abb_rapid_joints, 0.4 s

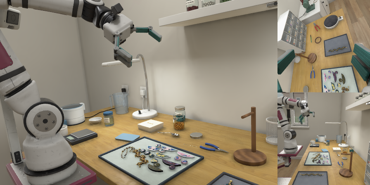R joints 11 -27 -5 129 -55 57 -68, 578 -254 432, 24 -75 -62, -90 7 -43, 120. Torso joints 304. Camera 129 -753 428, 62 77 -18, 76 -64 -10
MoveAbsJ [10.8,-27.1,-5.5,129.0,-54.9,57.0,-67.6], vmax, fine, tool0;
g_MoveTo 120.0;
Set_torso [304.1];

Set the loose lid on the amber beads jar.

MoveAbsJ [1.7,-20.5,-15.3,126.8,-42.1,41.8,-77.8], vmax, fine, tool0;
